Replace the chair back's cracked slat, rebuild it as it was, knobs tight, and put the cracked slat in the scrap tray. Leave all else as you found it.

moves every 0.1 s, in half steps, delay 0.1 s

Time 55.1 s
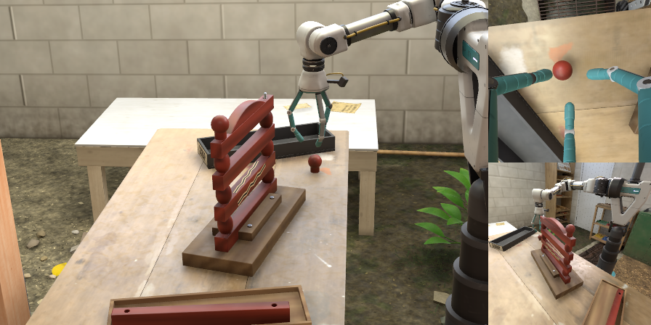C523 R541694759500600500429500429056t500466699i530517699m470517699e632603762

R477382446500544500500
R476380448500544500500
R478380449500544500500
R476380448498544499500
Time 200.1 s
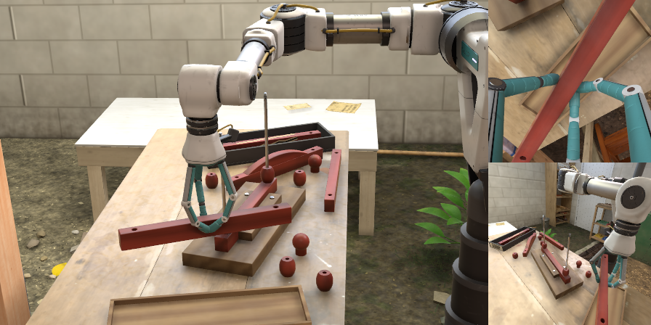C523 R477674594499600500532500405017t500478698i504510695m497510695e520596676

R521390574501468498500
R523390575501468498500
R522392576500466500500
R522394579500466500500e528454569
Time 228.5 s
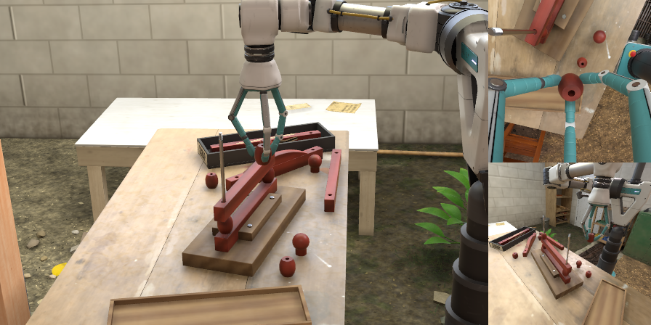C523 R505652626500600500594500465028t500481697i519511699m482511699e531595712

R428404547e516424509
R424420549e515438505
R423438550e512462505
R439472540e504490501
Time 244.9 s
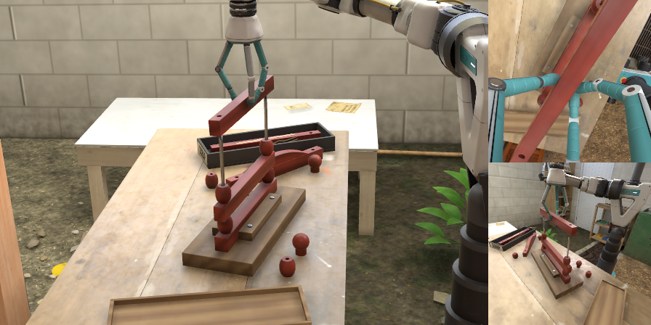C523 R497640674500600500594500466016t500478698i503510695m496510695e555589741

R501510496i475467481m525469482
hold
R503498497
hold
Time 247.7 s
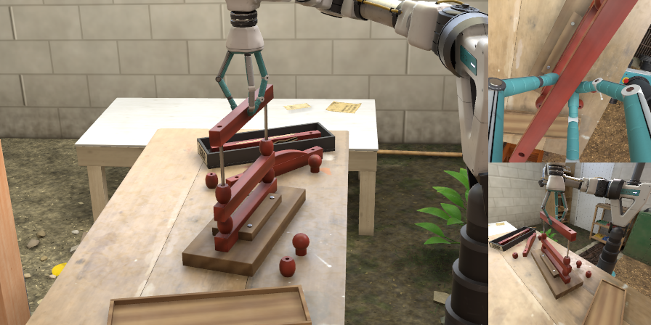C523 R497645674499600498594500467016t500477699i503509695m496509695e557592742

R504504498
R504514498
R504522498
R503528500
R501530498i479466482m522469483
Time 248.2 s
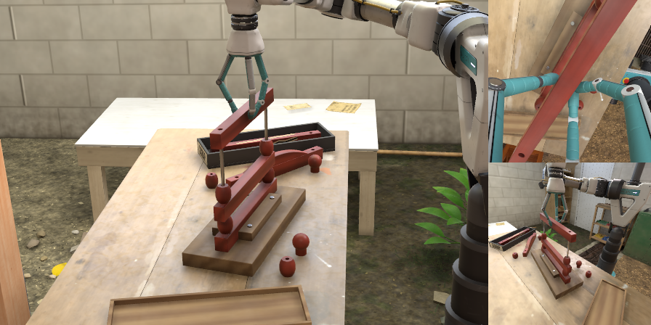C523 R497648674499600498594500466016t500477699i503509695m496509695e557594743

R503530497e506508505
R503532497
R503532497
R503532497
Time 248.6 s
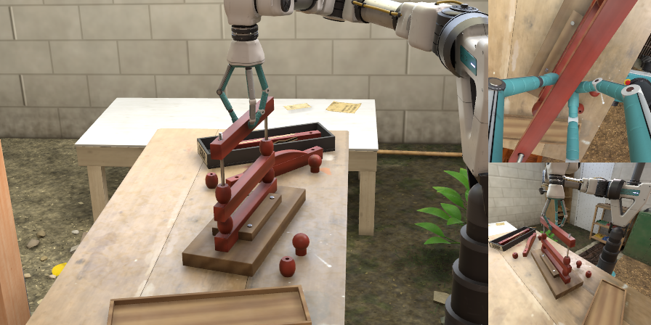C523 R497654674499600498594500467016t500477699i503509695m496509695e557595743

R501532498
R501530498
R501530498
R501532498
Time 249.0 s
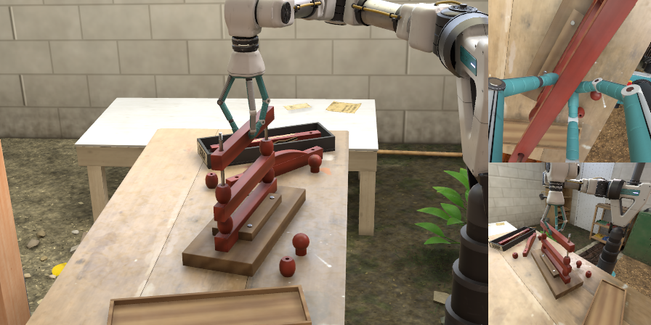C523 R497660674499600498594500467016t500477699i503509695m496509695e558598744

R501532498
R501532498i480465482m521469483
R501530498
R501526498
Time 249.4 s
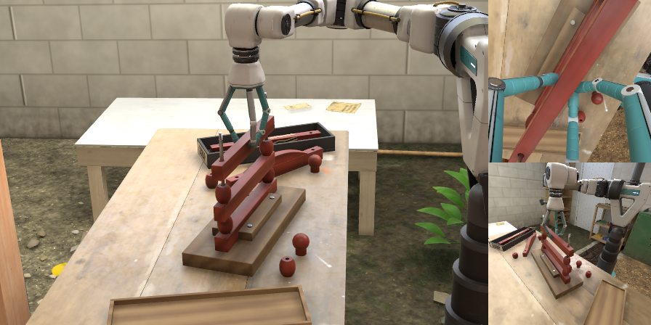C523 R497666674499600498594500467016t500477699i503509695m496509695e558601744

R501522498
R501512498
hold
hold
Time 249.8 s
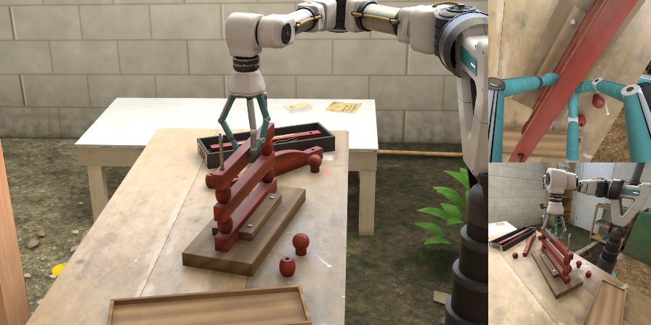C523 R497671674499600498594500467016t500477699i503509695m496509695e558603744

hold
R501498498t500522493i487485493m512487494
Rt500500501i500500501m500500501
Rt500499500i501500500m499500500
Rt500498500i501500500m499500500
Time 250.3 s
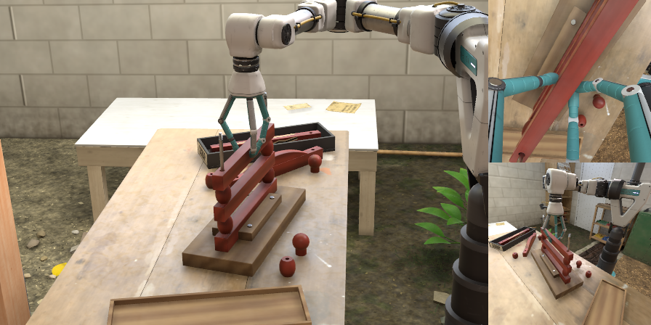C523 R497671674499600498594500467019t500475699i504511696m494510696e558603744

Rt500498499i502500499m499500499
Rt500498500m498500500
Rt500491500i516505501m484505501
Rt500488501i526508503m476508503
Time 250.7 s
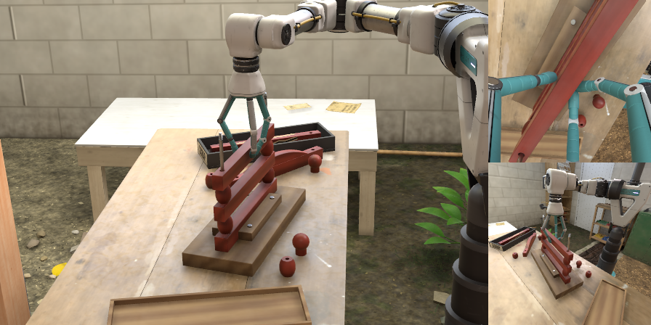C523 R497671674499600498594500467023t500472699i507511695m492511696e558603744

Rt500492500i521506503m481506502
Rt500498500i510503502m491503502
Rt500502500i502500501
Rm499500501
hold
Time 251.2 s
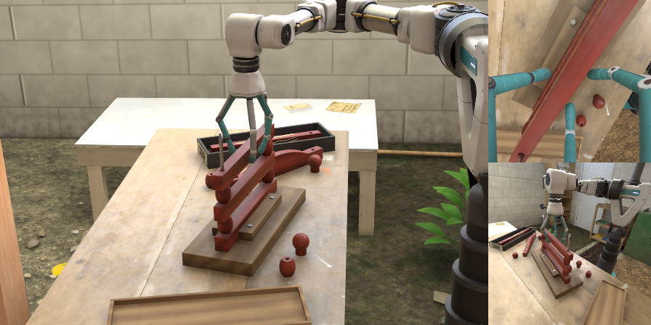C523 R497671674499600498594500467058t500464699i530518699m470518699e558603744

hold
R503472497m500499500
R502446501t500505499i494496499m506496499
R494416519t500501500i500499500m501499500e507464504
R484408544
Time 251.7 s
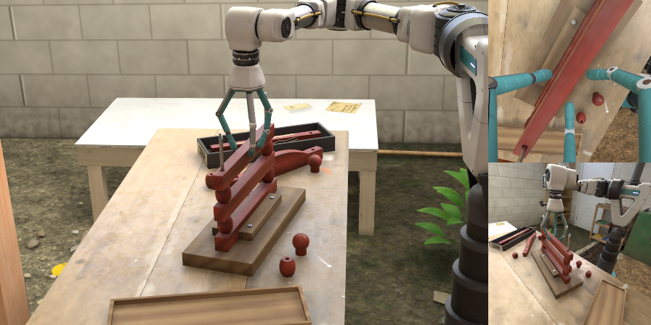C523 R497666675499600498594500467051t500467699i527516699m473516699e558601744

R469420576
R460442600503502500500
R454462616
R451470622
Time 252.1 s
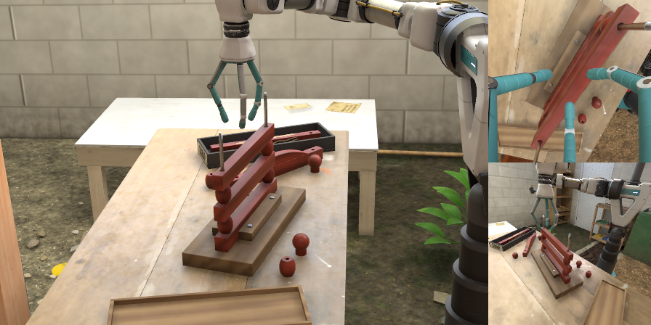C523 R492654686499600498594500466055t500466699i530517699m471517700e561596746

R451486622
R453506620e513504509
R457540608e508512506
R463570595e508520506
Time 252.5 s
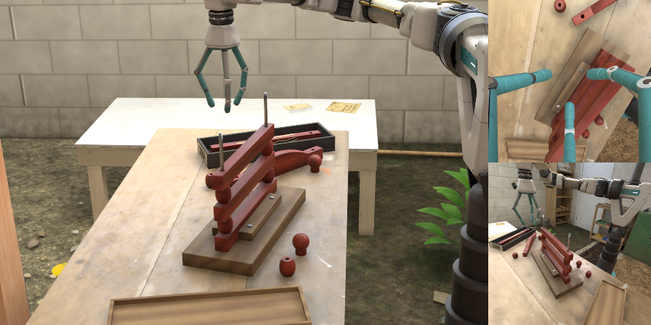C523 R482652711500600498594500466055t500466699i530517699m471517700e565596748

R469594579
R473606569
R475614563503502500500
R476616561
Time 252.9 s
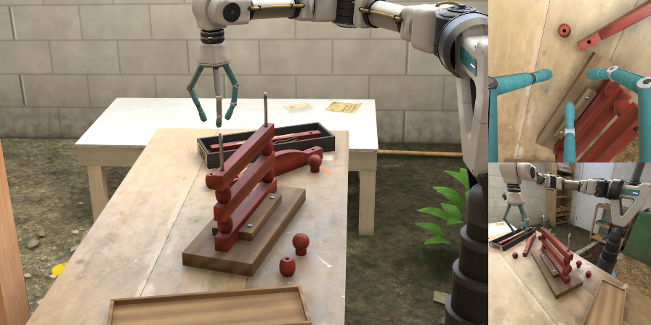C523 R476669725500600498594499466055t500465699i530517699m471517700e566601749

R476616561
R479614558503500503500e483536489
R481606550e483532486
R485596540
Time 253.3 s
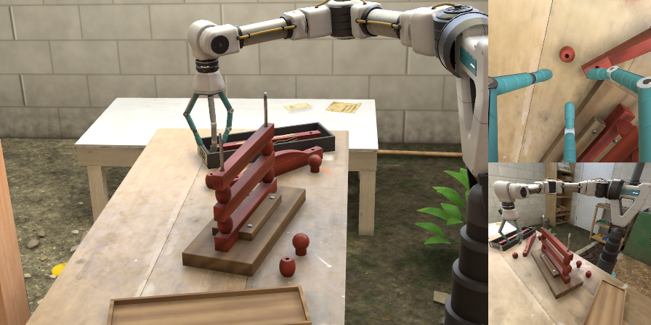C523 R472690736501600499594499465055t500465699i530517699m471517700e563608748

R490578523
R497560510
R500534503
hold
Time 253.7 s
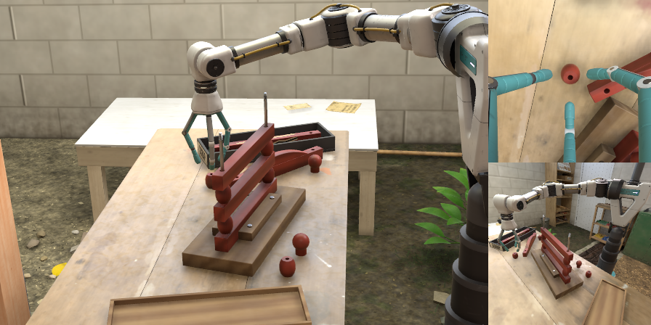C523 R470704741500600500594500465055t500465699i530517699m471517700e561613745

hold
hold
R503512497
R503528497
R503542497
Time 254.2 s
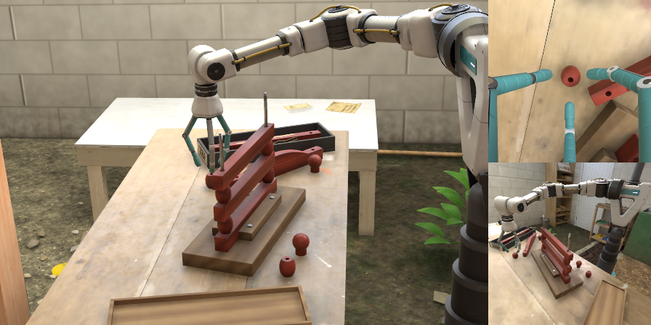C523 R469705741500600500594500465055t500465699i530517699m471517700e561614745

R501544498
R503540500
R503534500
hold
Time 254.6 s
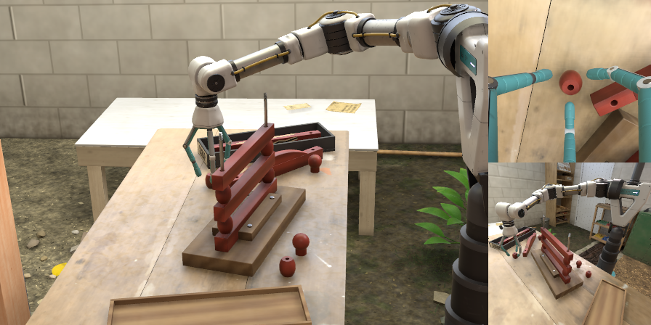C523 R469713741500600500594500465055t500465699i530517699m471517700e560617744

R503506497
hold
Rt500502500i498499500m503499500
Rt500508500i493496500m507496500
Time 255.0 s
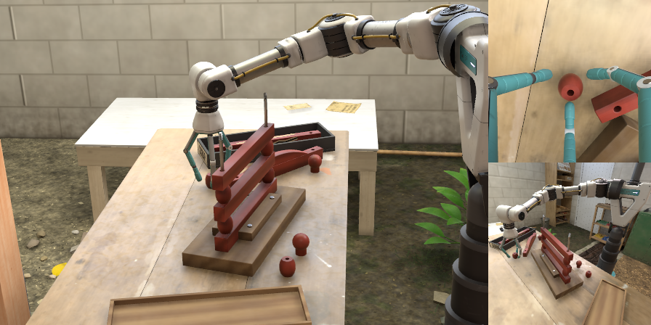C523 R470717741500600500594500465055t500466699i530517699m471517700e559618743

Rt500512500i490495500m510494500
Rt500512500i490495500m510494500
Rt500511500i490495500m509494500
Rt500506498i491495497m509495497
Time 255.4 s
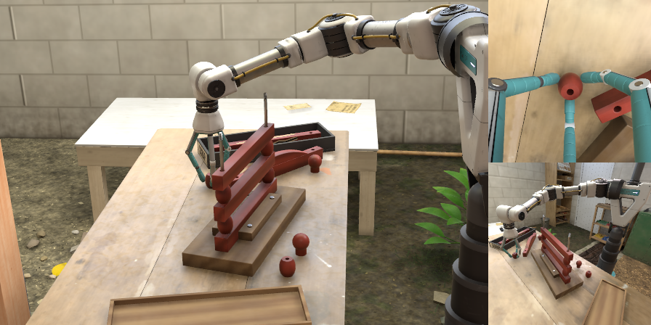C523 R470717741500600500594500465033t500478700i521512700m481511700e559618743

Rt500520492i473484488m527484487
Rt500533485i457474477m544475476
Rt500537483i454473474m546474473
Rt500535484
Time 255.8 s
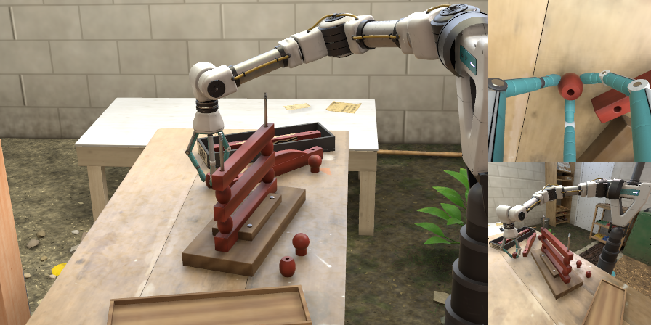C523 R470717741500600500594500465029t500480698i519512699m483510699e559618743

Rt500534486i454472474
Ri455471474
hold
hold
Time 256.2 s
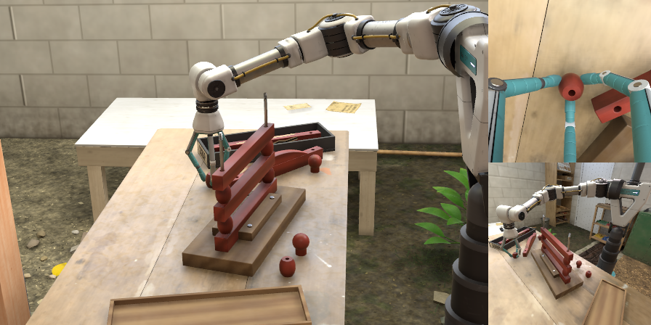C523 R470717741500600500594500465028t500481697i519512699m483511699e559618743

R503472497
R503444497
R504406498e505464512
R508384494e508454515
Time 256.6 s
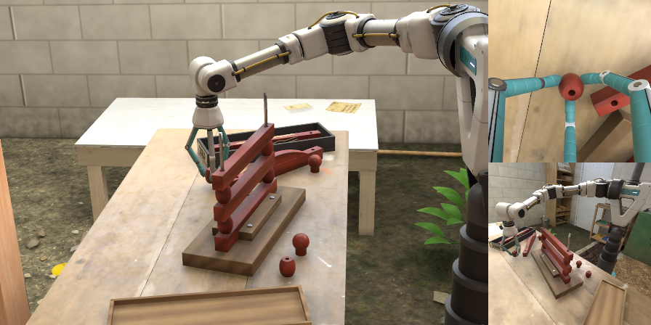C523 R470711741500600500594500465028t500481697i519512699m483511699e560617744

R517370486
R528368477
R540370468
R547372461
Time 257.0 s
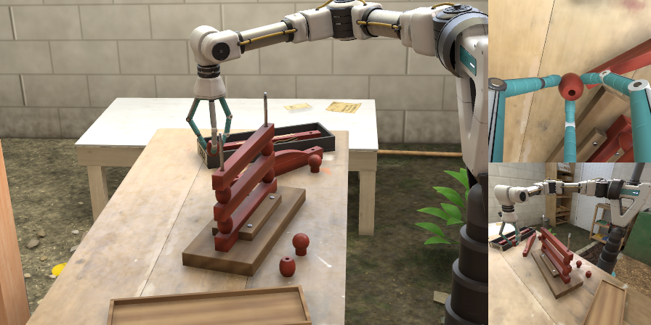C523 R472692739499600500594501465028t500481697i519512699m483511699e564609748

R550376456
R552376455
R553378456t500533487i454470473m546474474e524464512
R555378455e521462510
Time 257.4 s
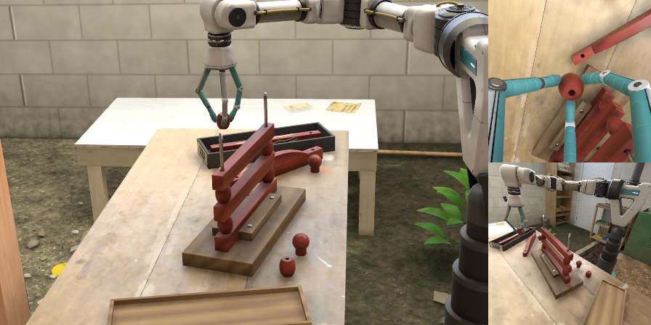C523 R481667731499600500594501465028t500481697i519512699m483511699e571603752

R557380452
R561384447
R565388445
R568394442
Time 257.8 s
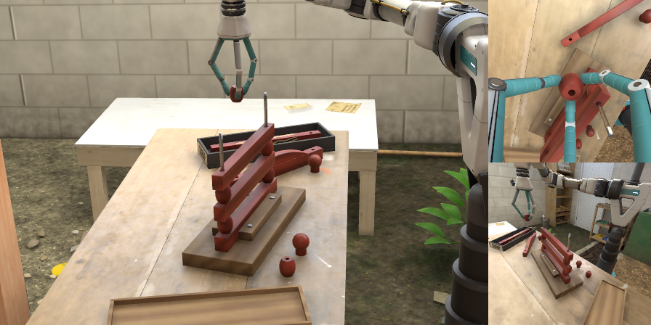C523 R491647723499600500594501465028t500481697i519512699m483511699e575596754

R574412435
R577432434
R565466445
R545494462
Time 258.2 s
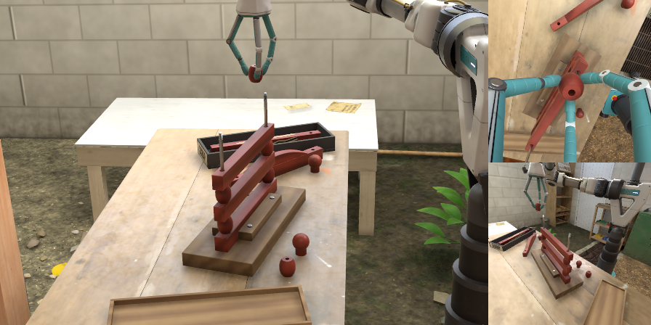C523 R504632712499600500594501465028t500481697i519512699m483511699e578592755

R524508478
hold
R504500495
hold
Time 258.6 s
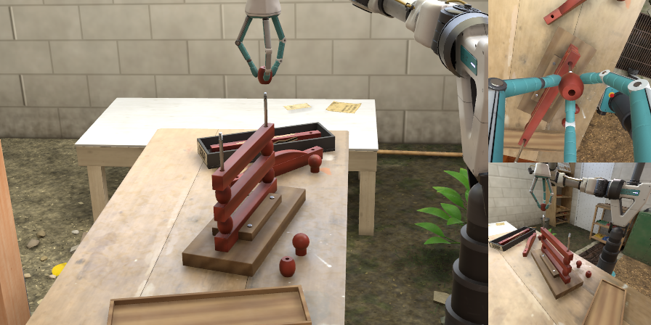C523 R508633709500600500594501465028t500481697i519512699m483511699e580593756

hold
R503514497
R503530497t500532488i454471473
R503534497
R503528497
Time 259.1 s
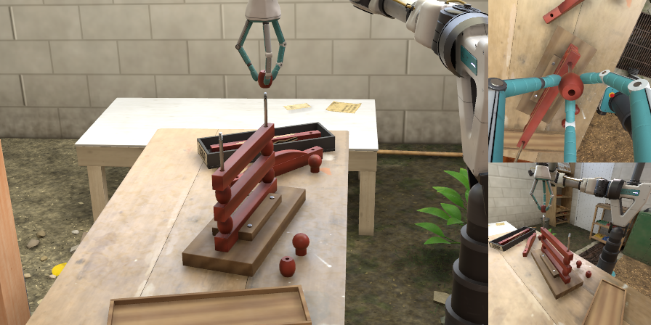C523 R508635708500600500594500465028t500481697i519512699m483511699e580593756

R503520497e509502505
R503516497
hold
hold
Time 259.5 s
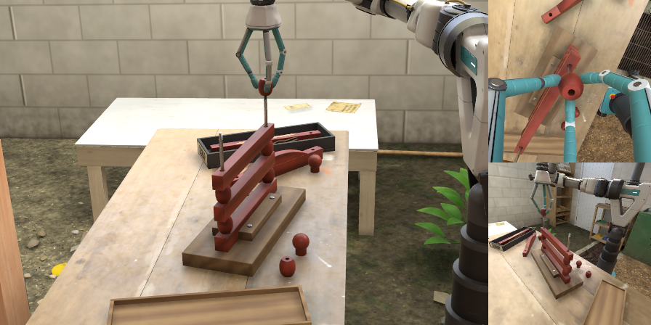C523 R508641708500600500594500465028t500480697i519511699m483511699e581594756

hold
R503498497
hold
R503500497i453471472
R501512498
R501528498
R501548498
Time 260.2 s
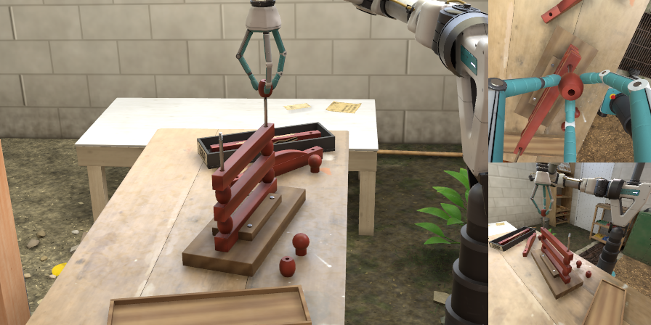C523 R508642708500600500594500465028t500480697i519511699m483511699e582594757

R503564497
R503572497
R503572497
R501558498
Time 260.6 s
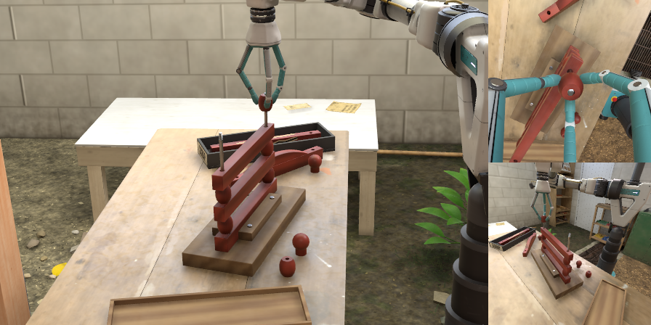C523 R508652708500600500594500465028t500480698i519511699m483510699e583598757

R503542497t500525491i463477481m536480482
R503522497t500508498i487492496m513493496
Rt500499500i501500500m499500500
Rt500499500i501501500m499501500
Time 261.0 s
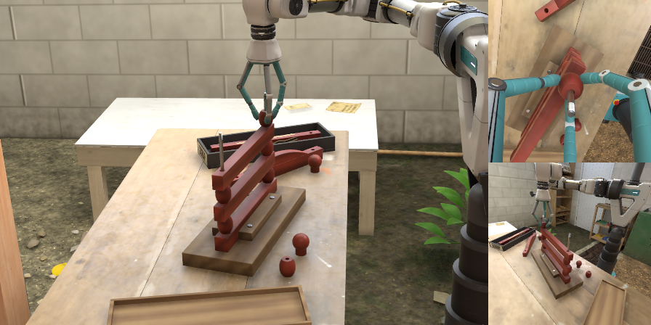C523 R508661708500600500594500465029t500480698i519511699m483510699e584600758

Rt500499500i501501500m499501500
Rt500499500i501501500m499501500
Rt500495500i504502500m494503500
Rt500492501i505502500m493503500
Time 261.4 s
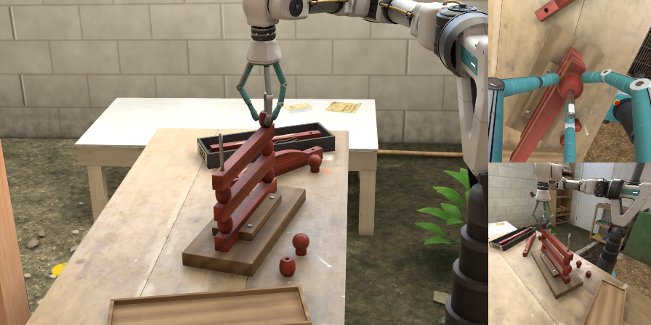C523 R508661708500600500594500465035t500477698i522513699m480512699e584600758

Rt500494501
Rm498501500
hold
hold
R501472498t500496500i503502500m496502500
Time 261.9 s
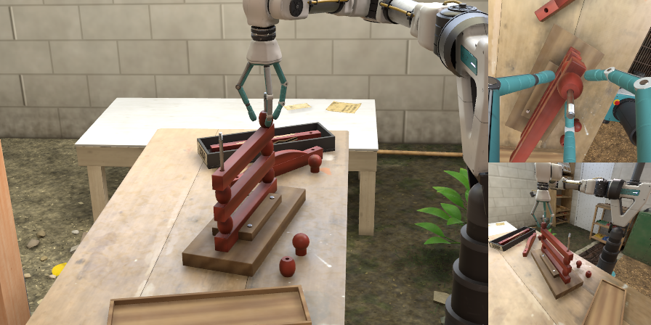C523 R508661708500600500594500465048t500470699i527515699m474515699e585600758

R501444498
R501408498m497502500e490472497
R504388493
R504384474
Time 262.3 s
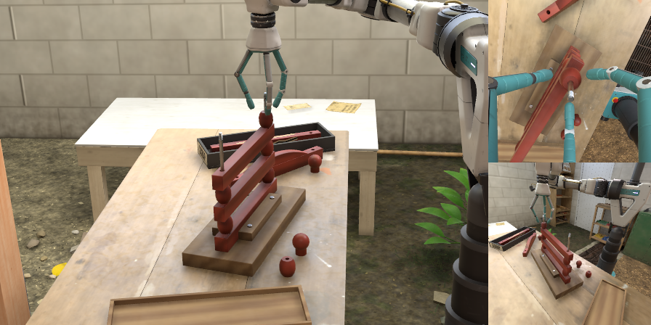C523 R508651709499600500594500465055t500466699i529517699m470517699e584598758

R506402450
R510452417
R513502393
R513544383
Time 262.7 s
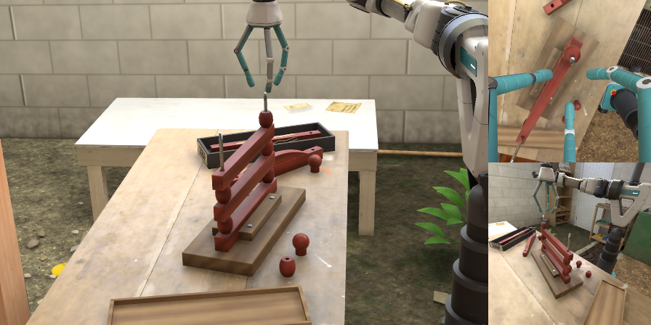C523 R508637701499600500594501465055t500466699i529517699m470517699e578592755

R513564383
R514572385e447510470
R514576388
R514574388
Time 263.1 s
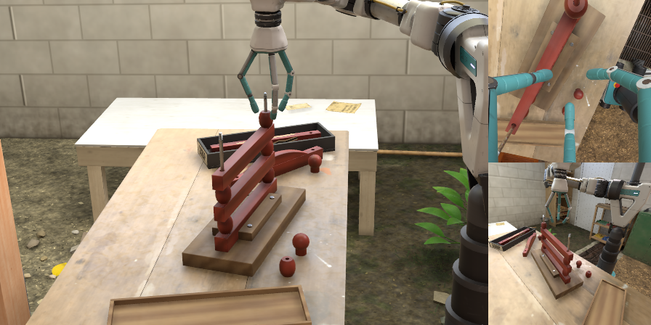C523 R511648679500600501594500465055t500466699i529517699m470517699e567593749

R514576388
R512576387
R512576387e432530444
R514578388e433532440
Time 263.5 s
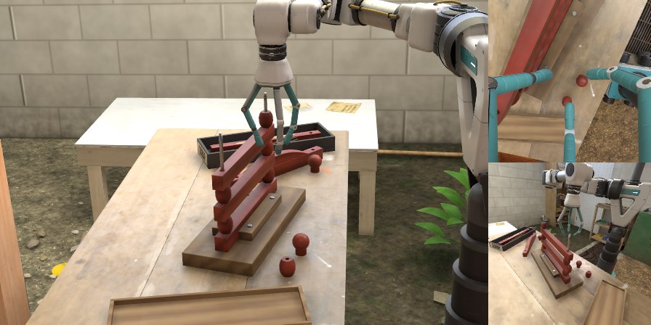C523 R512662659500600501594500465055t500466699i529517699m470517699e554597741

R513580393e437536438
R512584397
R511588401
R512596405
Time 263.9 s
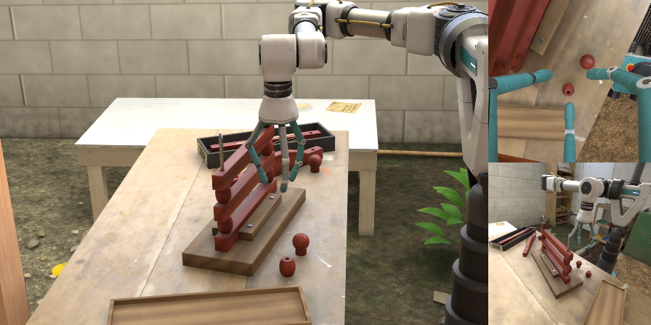C523 R514677640500600501594500465055t500466699i529517699m470517699e542603729

R513600411
R510598424
R508590438
R507576461
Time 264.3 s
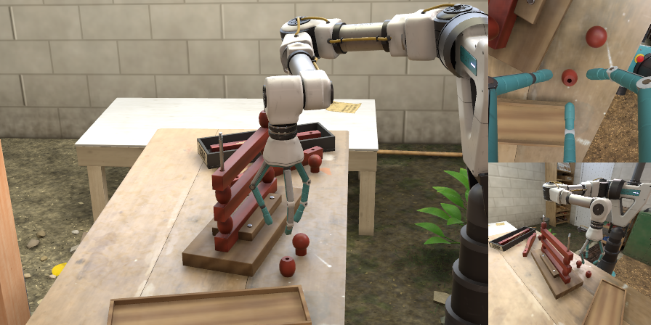C523 R516695625500600501594500465055t500466699i529517699m470517699e533614715

R504560480
R502534491
R503514497
hold
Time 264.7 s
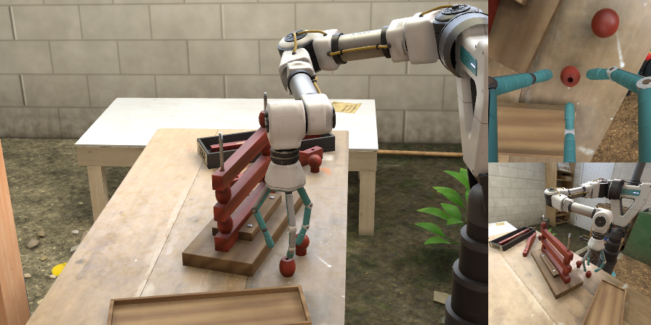C523 R516705621500600500594500465055t500466699i529517699m470517699e532621711

hold
R501498498
hold
hold
R501498498
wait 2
R501514498
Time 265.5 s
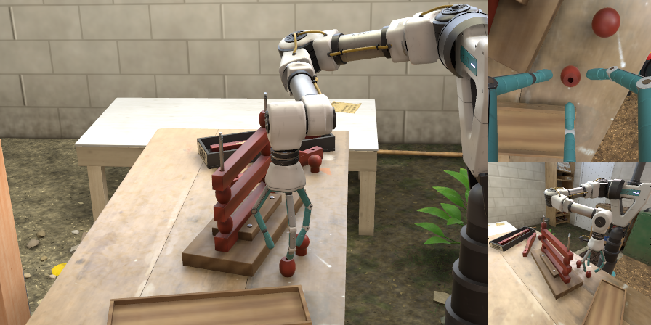C523 R516705621500600500594500465055t500466699i529517699m470517699e532622711

R501530498e503510500
R501544498
R501546498
R503542500
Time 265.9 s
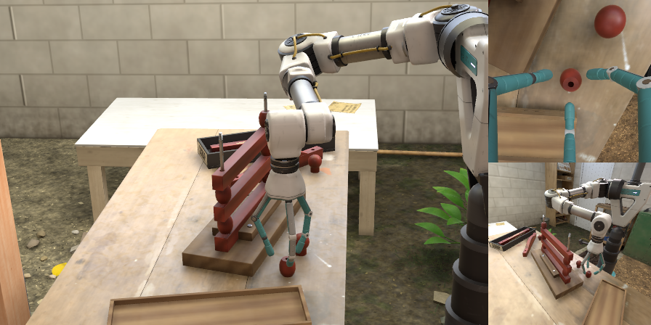C523 R516711621500600500594500465055t500466699i529517699m470517699e532623710

R503534500
R503520500
hold
hold
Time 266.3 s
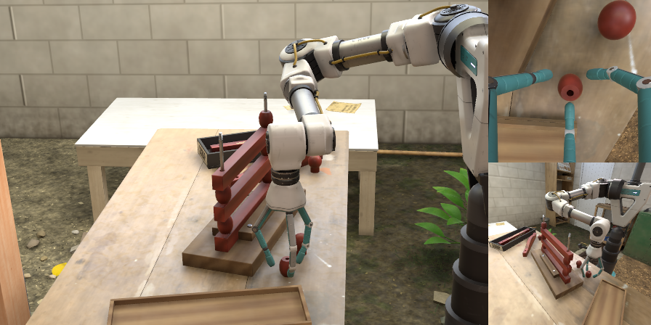C523 R516717622500600500594500465055t500466699i529517699m470517699e533627710

Rt500502500i498499500m502499500
Rt500507500i493496500m507496500
Rt500511500i490494500m510494500
Rt500511500i490494500m510494500
Rt500511500i490495500m510494500
